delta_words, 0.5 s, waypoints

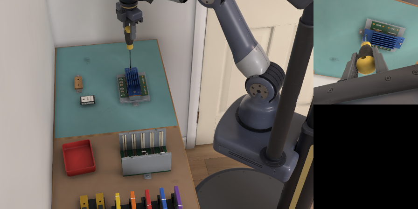R -104 1029 1482, -1 100 0, 62 1 -78, 31. Base. Camera 1245, 0 69 72, 100 0 0

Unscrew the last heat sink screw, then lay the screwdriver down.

R left 3 down 3 tipaway 1 ccw 69 close 31
